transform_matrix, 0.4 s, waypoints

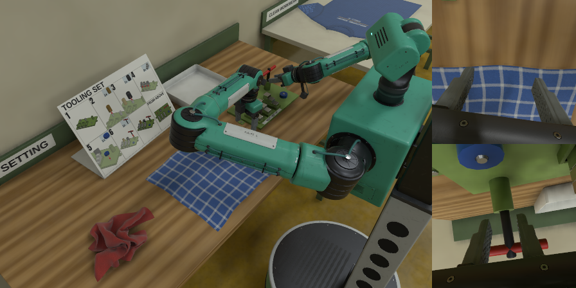R 571 -329 82, 85 -9 -52, 11 99 1, 32. L 486 34 112, 1 0 -100, -97 23 -1, 73. Base. Camera -62 946 1023, 43 -58 -69, -80 -60 -1
right matrix: -0.521 0.110 0.847 0.571 0.067 0.994 -0.088 -0.329 -0.851 0.011 -0.525 0.082; gripper: 0.032
left matrix: -0.233 -0.972 0.011 0.486 -0.972 0.233 -0.004 0.034 0.001 -0.012 -1.000 0.112; gripper: 0.073
base: 0.000 0.000 0.000

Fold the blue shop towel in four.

right matrix: -0.710 0.245 0.660 0.509 0.192 0.969 -0.154 -0.323 -0.678 0.018 -0.735 0.117; gripper: 0.047
left matrix: -0.233 -0.972 0.012 0.486 -0.972 0.233 -0.004 0.034 0.001 -0.012 -1.000 0.112
